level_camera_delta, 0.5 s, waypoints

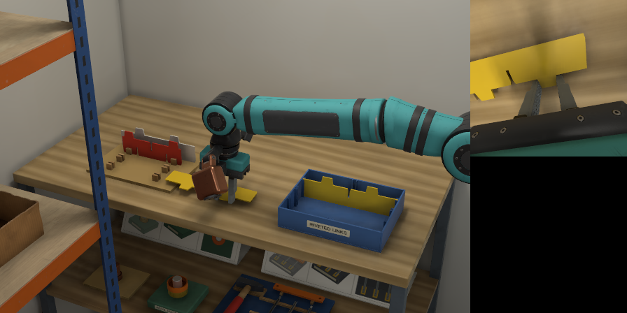R -43 920 1471, -3 100 2, 91 4 -41, 27. Camera 944, -1 48 88, 100 2 0

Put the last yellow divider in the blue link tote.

R501495501500500500473
